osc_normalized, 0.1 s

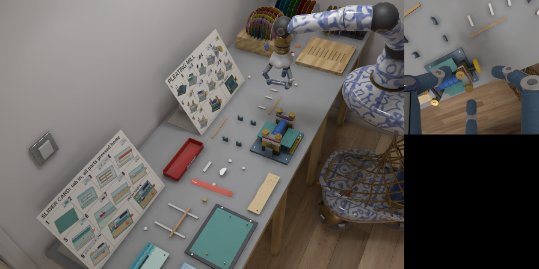R 430 299 235, 0 0 -100, -82 -57 0, 69, tips 0 -43 146, 37 21 146, -37 21 147. Base. Camera -49 1470 1290, 42 -54 -73, -84 -53 -9

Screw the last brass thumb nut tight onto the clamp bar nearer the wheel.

done
